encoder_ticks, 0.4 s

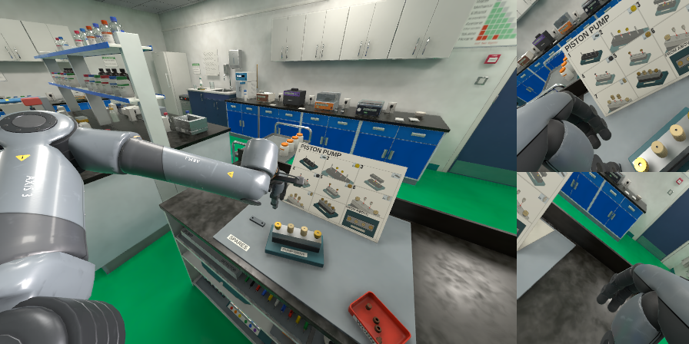R joints 36 126 -45 112 -76 41 -154, 489 -415 222, 0 1 -100, 97 -22 0, 56, tips 17 11 124, 27 83 125, 6 83 124, -16 83 121. L joints 104 83 -99 134 64 -63 84, 541 150 225, 0 -1 -100, -100 -2 0, 28, tips 17 -25 123, 26 -69 124, 6 -69 124, -13 -41 66. Torso joints 606. Base. Camera 133 36 584, 78 34 -52, 40 -92 0
2453,3478,1539,3321,1179,2514,296,56,17,11,124,27,83,125,6,83,124,-16,83,121,3229,2992,921,3578,2777,1332,3000,28,17,-25,123,26,-69,124,6,-69,124,-13,-41,66,606,0,0,2048

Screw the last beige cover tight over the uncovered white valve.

done
